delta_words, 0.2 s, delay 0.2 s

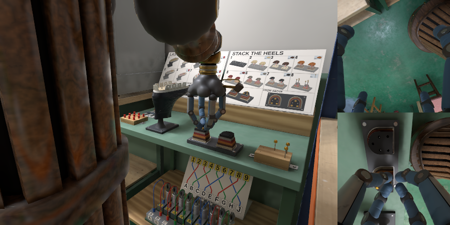R 133 233 682, 0 100 1, -99 0 -13, 16, tips 0 -18 178, 18 0 179, 0 18 179, -17 0 178. L -453 45 813, 0 100 0, 95 0 -30, 195, tips 0 110 179, 110 0 179, 0 -110 179, -110 0 179. Base. Camera 321, 0 27 96, 100 0 0

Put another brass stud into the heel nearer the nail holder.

R right 1 up 5 near 1 tipaway 0 close 1t500500500i500500500m500500500r498500501 L up 1t500500500i500500500m500500500
